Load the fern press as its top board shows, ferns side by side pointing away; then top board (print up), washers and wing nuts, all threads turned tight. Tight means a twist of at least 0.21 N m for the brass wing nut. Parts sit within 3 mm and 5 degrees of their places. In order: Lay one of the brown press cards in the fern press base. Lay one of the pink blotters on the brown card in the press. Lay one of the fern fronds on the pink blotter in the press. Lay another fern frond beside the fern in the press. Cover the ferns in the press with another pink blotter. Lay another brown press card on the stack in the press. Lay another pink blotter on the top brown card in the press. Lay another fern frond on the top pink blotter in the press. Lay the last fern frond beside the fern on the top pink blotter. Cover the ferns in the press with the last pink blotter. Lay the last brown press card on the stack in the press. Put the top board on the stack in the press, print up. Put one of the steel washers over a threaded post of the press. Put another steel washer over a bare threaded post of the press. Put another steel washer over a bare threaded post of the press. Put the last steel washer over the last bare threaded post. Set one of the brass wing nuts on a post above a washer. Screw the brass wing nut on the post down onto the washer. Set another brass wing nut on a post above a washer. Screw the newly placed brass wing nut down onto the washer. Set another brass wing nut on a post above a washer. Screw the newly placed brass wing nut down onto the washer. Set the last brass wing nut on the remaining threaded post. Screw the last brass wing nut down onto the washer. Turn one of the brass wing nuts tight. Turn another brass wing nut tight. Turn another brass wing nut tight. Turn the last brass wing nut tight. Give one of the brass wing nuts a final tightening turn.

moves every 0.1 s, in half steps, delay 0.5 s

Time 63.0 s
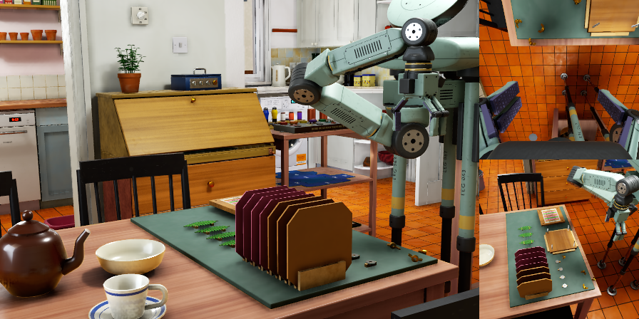C510 R609549609500600500449500586120e547520667

hold
B501502496
B502509486
B505517472
B508526458
B510532447
B512537439
B513538437
B513539435
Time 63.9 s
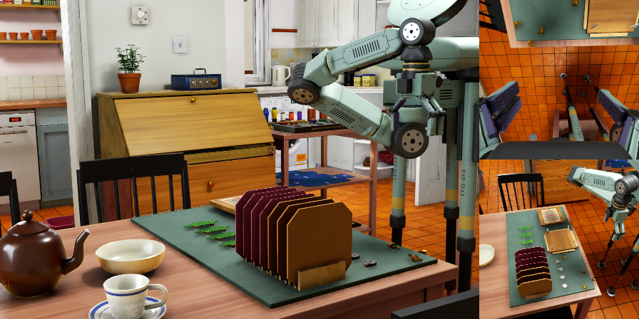C510 R607549609500600500451500587120e547520667

B512536440
B510532447
B508525459
B505517471
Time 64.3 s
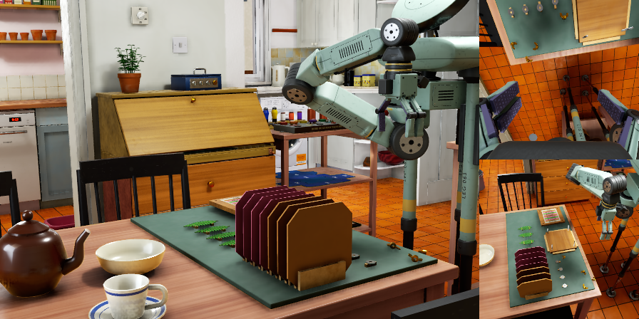C510 R595549606500600500465500594120e544520673

B503508486
hold
hold
hold
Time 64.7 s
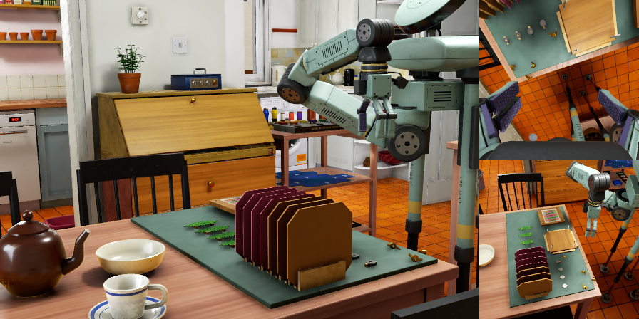C510 R580549606500600500481500598120e541520680

hold
hold
R470510457500492500484
R440518415500486500467
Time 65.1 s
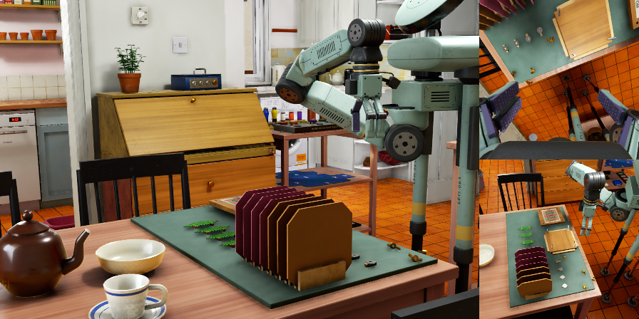C510 R577549606500600500485500599120e540520682

R425524389500482500500
R426524391498482501460
R424524392498480501466
R423524390498480501460
R423524390498480501467
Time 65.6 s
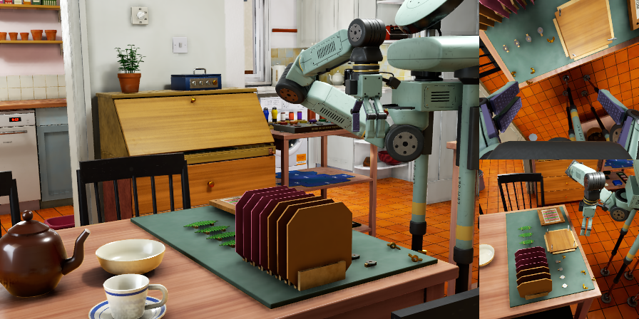C510 R577549606500600500484500599120e540520680

R425524389498482504460
R423524388498482504500
R424524392497482502462
R426522395497482502500
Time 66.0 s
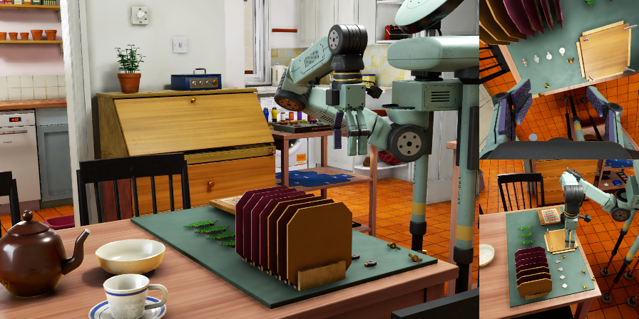C510 R562554584501600501472500596092e538525663

R429522399497482502500
R452516428500486503500
R479508471
hold
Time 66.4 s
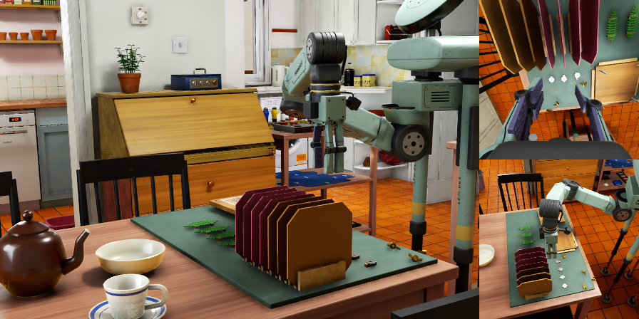C510 R545559559501600501458499591050e541529643

R497498500497500502500
hold
hold
R500512500
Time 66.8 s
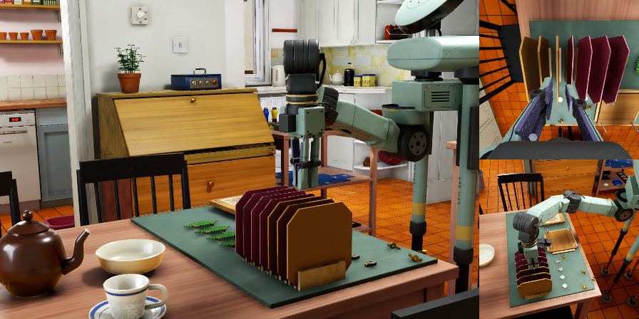C510 R532564540502600501448500585022e551532623

R500528500
R499540498
R499540498
R500528500
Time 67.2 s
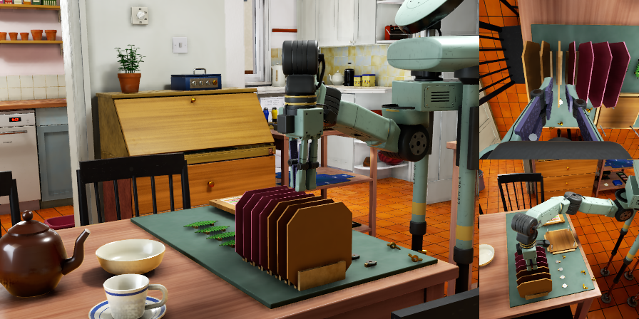C510 R531564539500600500447500585022e552532622

hold
R500502500
R502500499500500500478
hold
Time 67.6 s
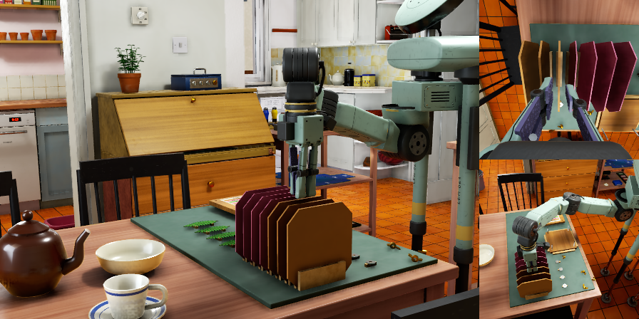C510 R531568539500600500447500585022e550534624

hold
hold
hold
hold
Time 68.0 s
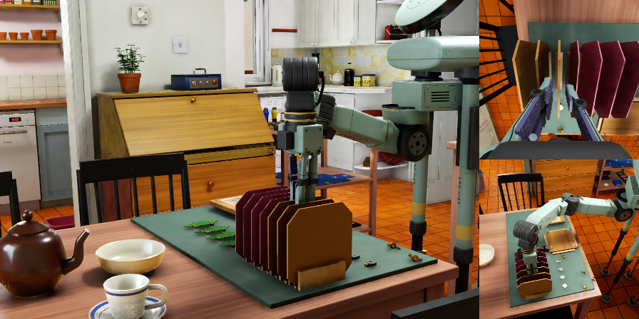C510 R531572539500600500447500585022e549536624

hold
hold
hold
hold
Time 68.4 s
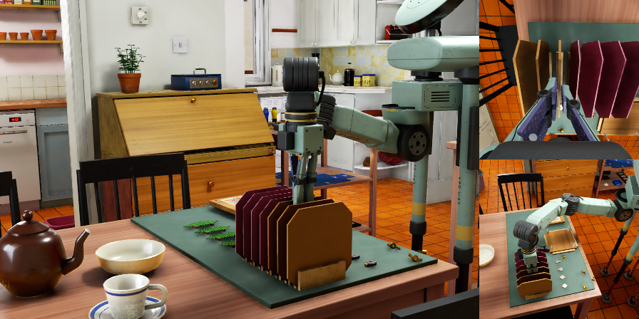C510 R531572539500600500447500585003e549536624

R505486504
R517474510
R540468526
R565474540
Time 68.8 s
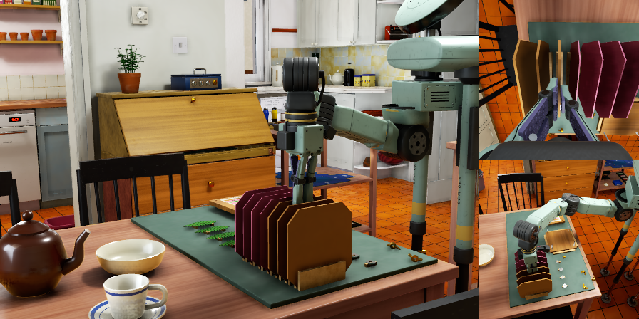C510 R531572539500600500447500585003e549536624

R591478556
R608482566
R614484569
R610486569500500497500
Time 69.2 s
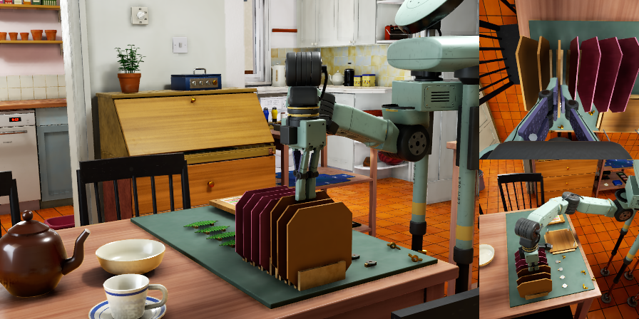C510 R534569540500600500447500585003e548535625

R585492579494500492500
R547500592485500486500
R498512604473500480500
R462518610466500475500
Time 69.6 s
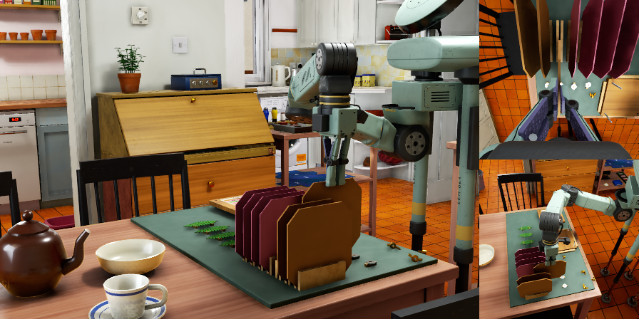C510 R552564552499600499447500585003e543532637

R442522616459500473500
R436522618458500471500
R436522618459500473500
R438522617459500473500
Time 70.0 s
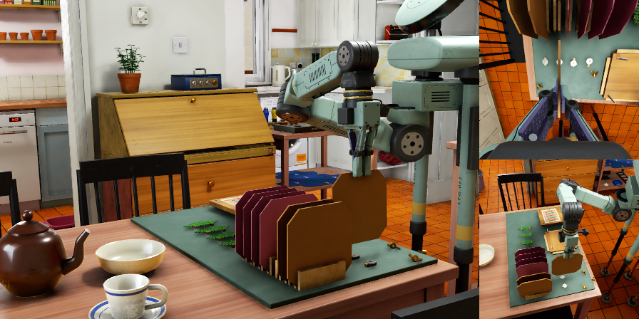C510 R566563569504600492447509585003e538532651

R440522616459500473500
R438522617457500474500
R440522616458500475500
R440522616458500475500
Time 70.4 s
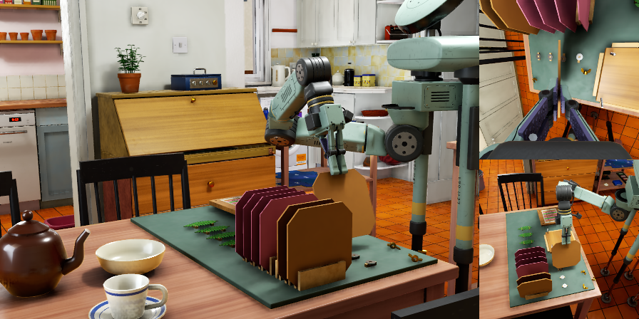C510 R555567592522591464452542577003e530553687

R438520614460498474500
R441520610461498476500
R461514574474498484500
R485506530490500492500
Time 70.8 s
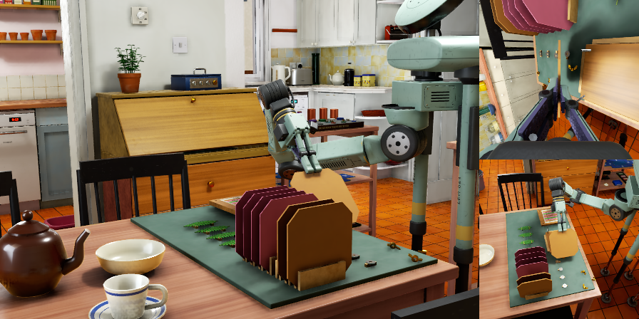C510 R543572615537571439463571560003e541584714

hold
hold
R499522498
R500540497
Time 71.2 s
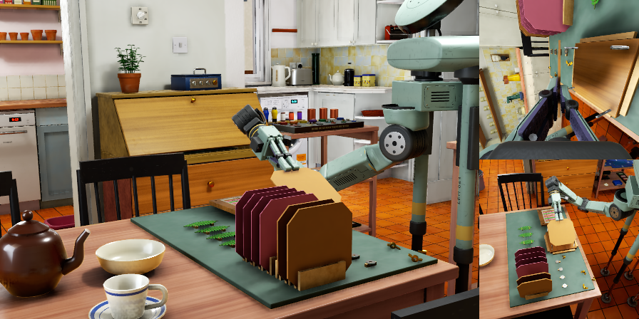C510 R531576638547544423477590537003e557607723

R502548499
R500542500
R500536500
R500532497
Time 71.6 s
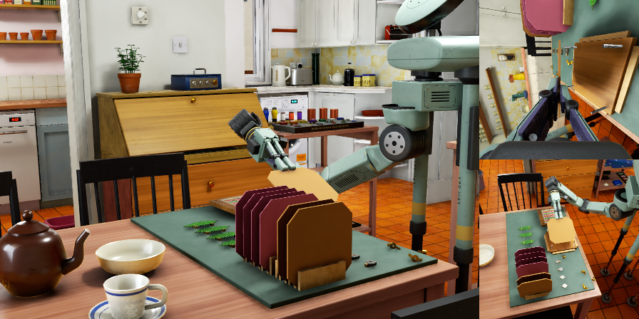C510 R530576639547542423478591536003e559609723

R502526499
R500524500500500500510
R498514501500500500503
R498506501500500500511
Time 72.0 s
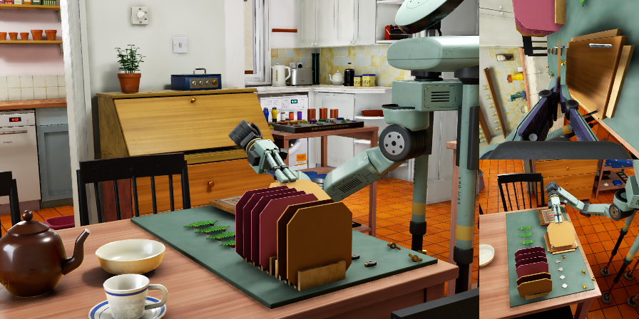C510 R530585639547542423478591536003e563615721

hold
hold
R498498501
R500502503
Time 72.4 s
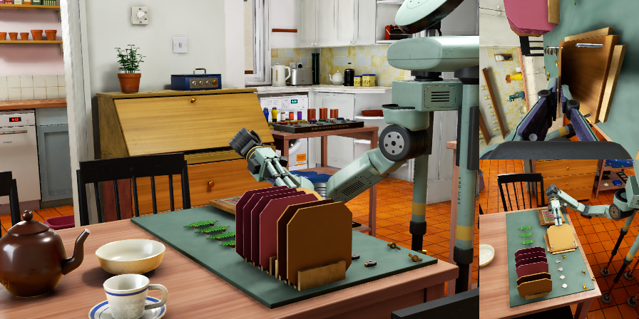C510 R531590639547542423478591536008e565618720

R497514507e506500505
R494528509e512506506
R492534513e514502512
R492536513e515498518
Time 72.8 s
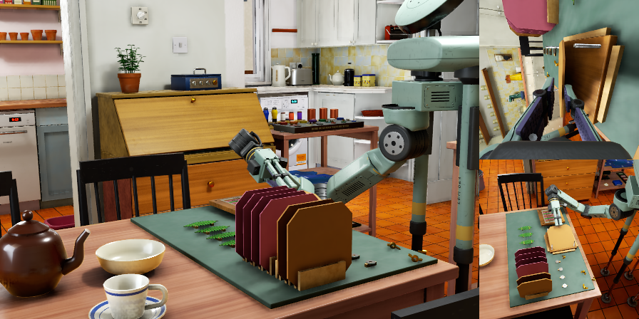C510 R530590639547542423478591536016e565619720

R494530509e513498515
R496526505
R500522503
R498520504
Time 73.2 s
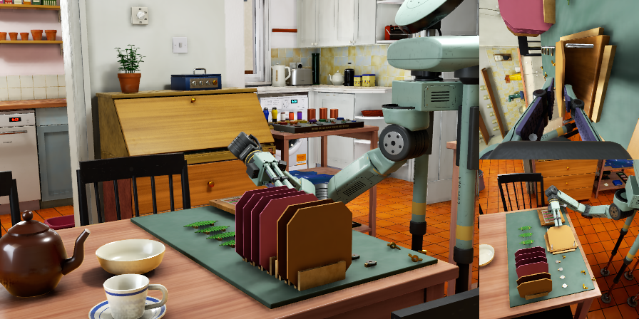C510 R530594640547542423478591536016e567619721

R496514508
R494506512
R492502513
R492500513
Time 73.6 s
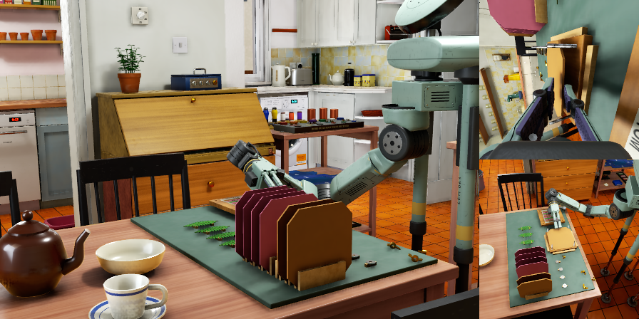C510 R528600642547542422478591536016e570620723

R494500509
hold
hold
hold
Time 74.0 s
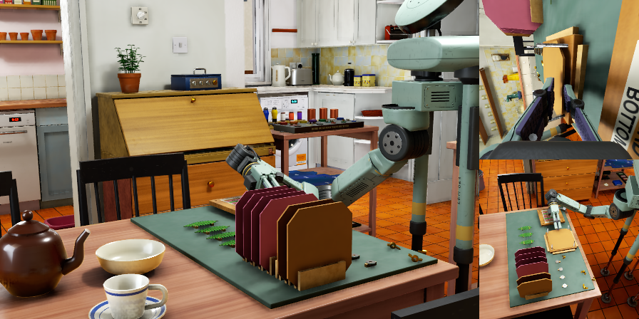C510 R528602644547542423478591536016e571621723

R499470491
R498440480503500500500
R494424460510500508500
R492426440518500512500
R489428418527500518500
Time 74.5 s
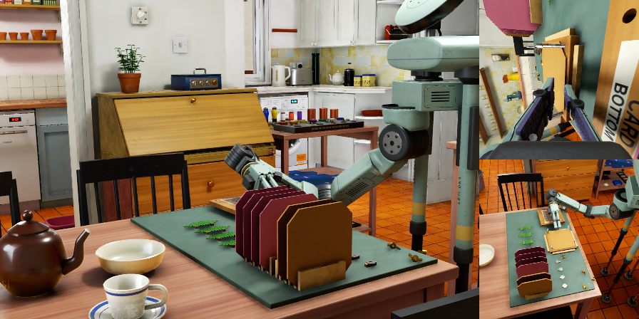C510 R527603645547542422478591536016e570620724

R487428404534500520503
R484428397538500522500
R484430394539502524500
R485438391540502526500
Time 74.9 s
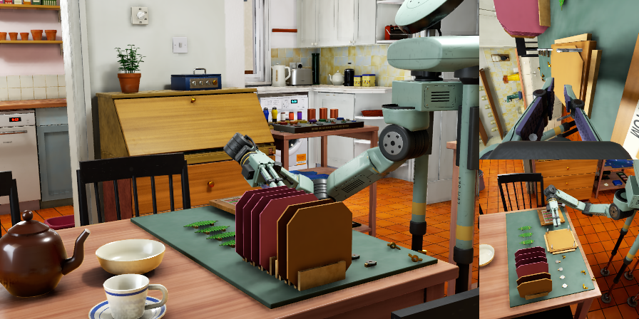C510 R526593641547545424476589539016e564614724

R483448389540502526500
R481462386540500526500e456358385
R479472380541500527500e475346374
R479484380541502527500e493360358
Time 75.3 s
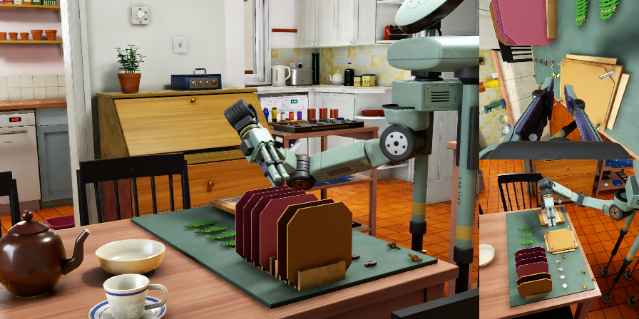C510 R523578623540567437465574557019e545591718

R478490378544502528503
R477494377544502528500
R479496383541500527500
R486496424525500519500
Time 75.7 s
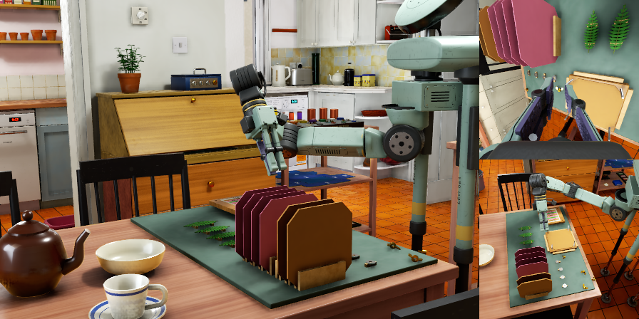C510 R520567600526588460454548575019e532561697

hold
hold
R497504502
hold
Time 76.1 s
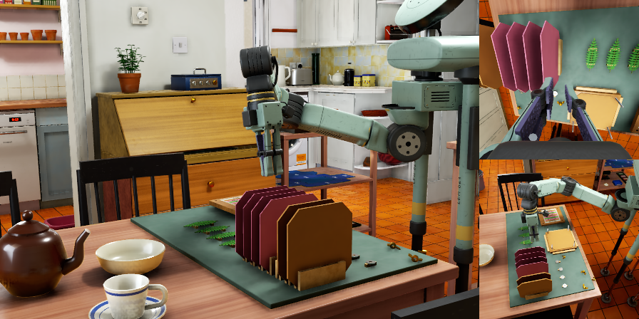C510 R516564576508599489448514584022e533537664

hold
hold
hold
hold
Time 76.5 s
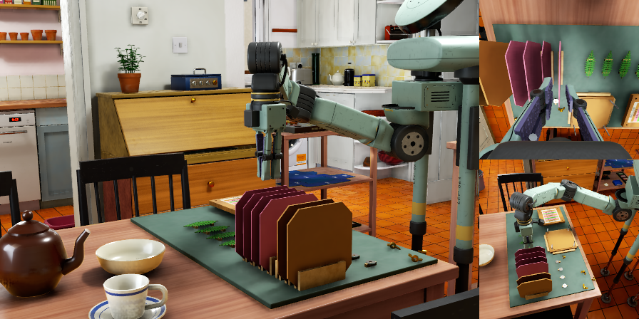C510 R515563566500600500447500585022e538532648

R500516500503500500500
R500532500504500502500
R500540500
R500536503501500502500
R500524503501500502500
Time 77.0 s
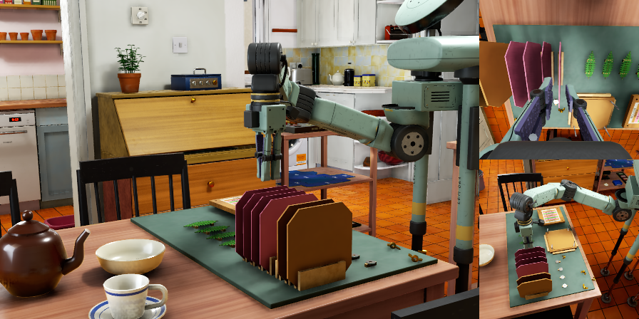C510 R515564566500600500447500585022e538532648

R500510500
hold
R500500500500500500478
R500500500
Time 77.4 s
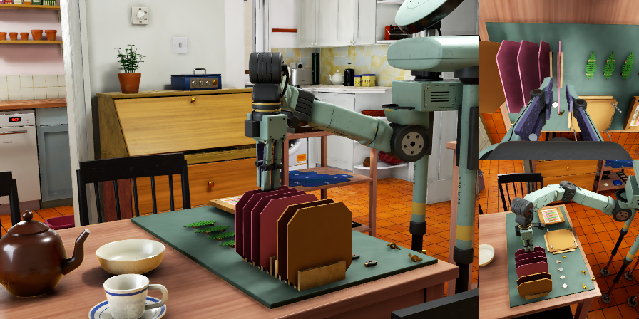C510 R515570566499600501447498585022e537534649

hold
hold
hold
hold
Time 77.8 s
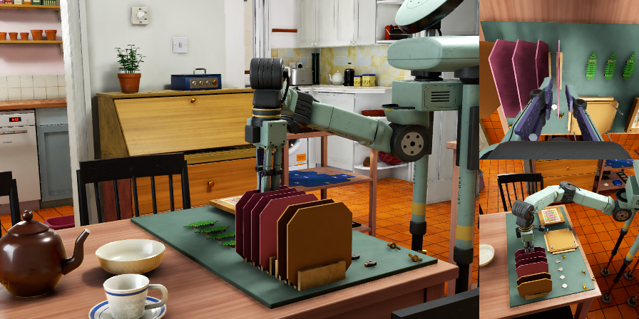C510 R515572566498600502447498585022e537536649

hold
hold
hold
hold
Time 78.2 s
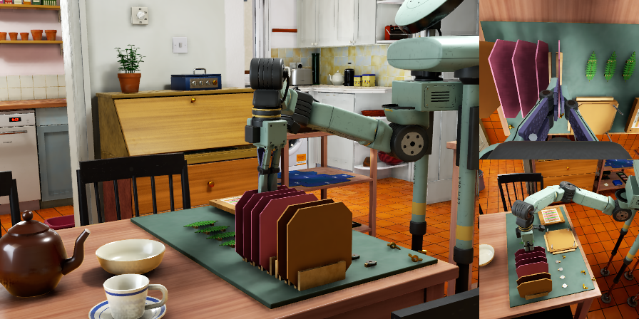C510 R515572566498600502447498585002e537536649

R508486504
R517472510
R543466526
R568474541
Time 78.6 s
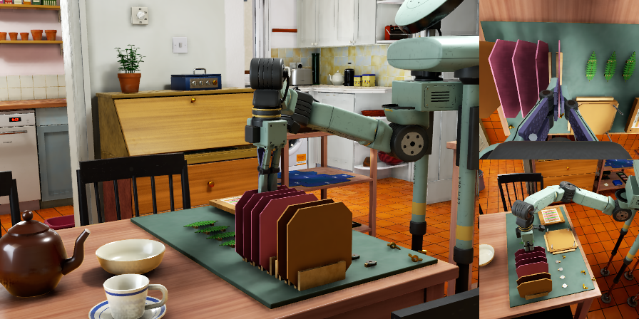C510 R515572566498600502447498585001e537536649

R593480557
R608482566
R614484572
R612486573499500496500
R586494577490500490500
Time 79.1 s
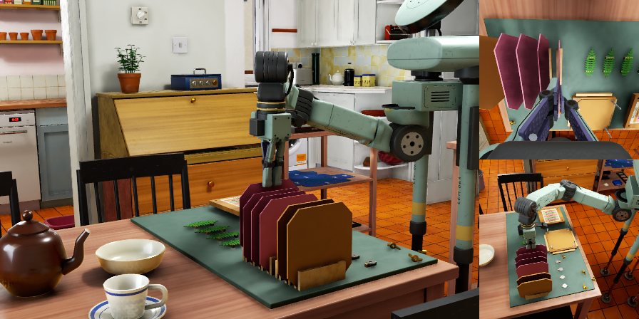C510 R519567568498600502447497585001e537533652

R549504580480500482500
R505516584467500474500e497558646
R477524585457500469500e508590665
R462526588451502468500e520626664
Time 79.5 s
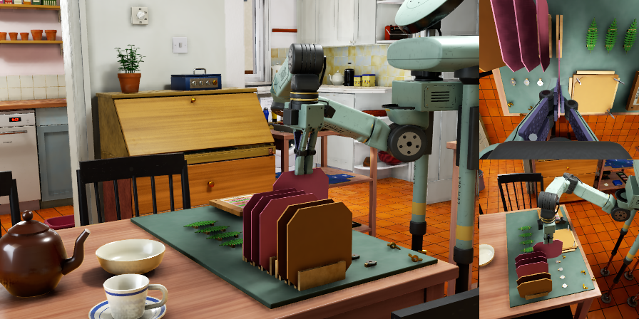C510 R539564581497600501447498585001e535530666

R459526588448500468500e533656645
R459524585451500468500
R459524588451500468500
R459526588450500471500
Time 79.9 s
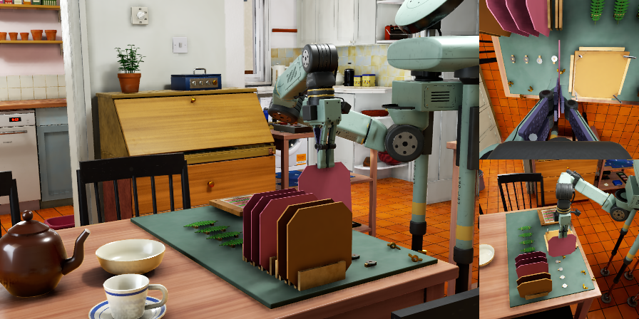C510 R550564597507599488448514584001e534536687

R457526589449500470500
R459524585452500470500
R460524582455498471500
R475514552473498482500
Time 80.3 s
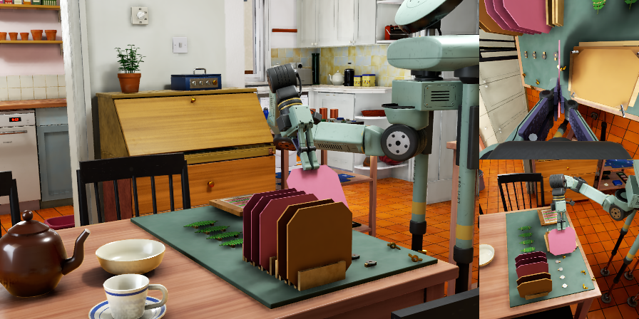C510 R542569614528585455456553572001e540565718

R491506519490498492500
R500500500500500500500
hold
R500502500
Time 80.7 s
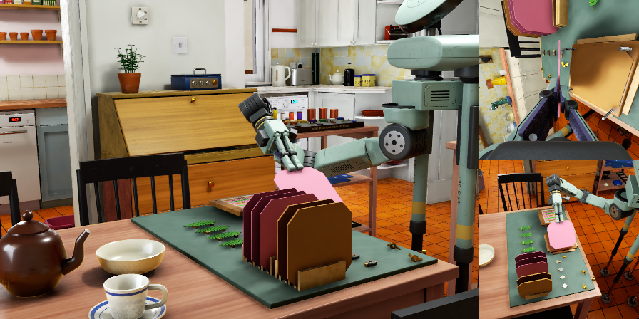C510 R533574632543555428471583547001e556595729

R502516499
R500534497
R499542498e513522501
R500540500
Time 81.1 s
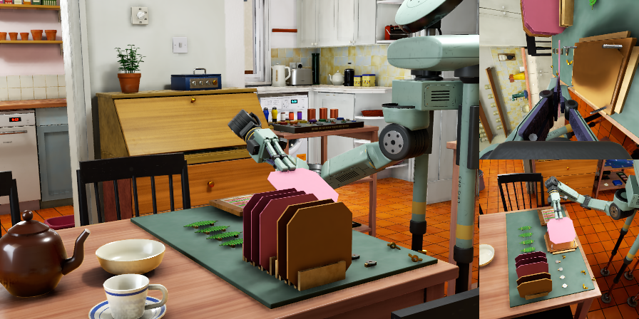C510 R530576639547542423478591536001e561604729

R500532500
R500528500
R500526500
R500524500500500500510
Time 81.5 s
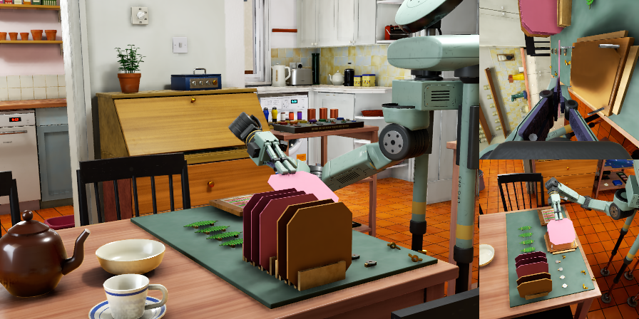C510 R530579639547542422478591536001e562606728

R500514500500500500503
R498506501500500500511
hold
R498502504
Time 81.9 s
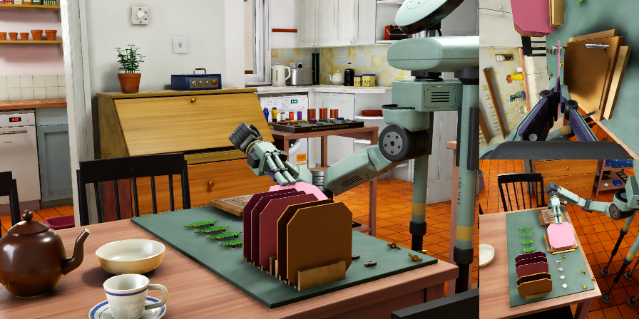C510 R530586639547542423478591536001e564610728

R496512508
R494526512
R494534512
R494534512
